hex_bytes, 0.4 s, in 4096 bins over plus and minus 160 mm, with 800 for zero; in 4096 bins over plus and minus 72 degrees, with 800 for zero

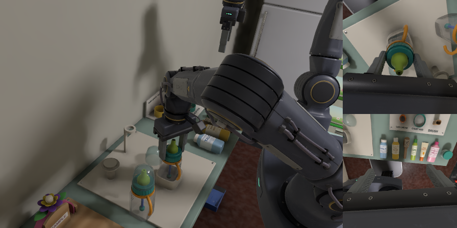R 207 316 918, 0 100 0, 28 0 96, 110. L 53 555 629, 0 100 0, -82 0 -57, 57. Camera 676, 5 56 83, 100 -9 0

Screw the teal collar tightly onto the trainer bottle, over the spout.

8008018008008008000008088078008108018005A3
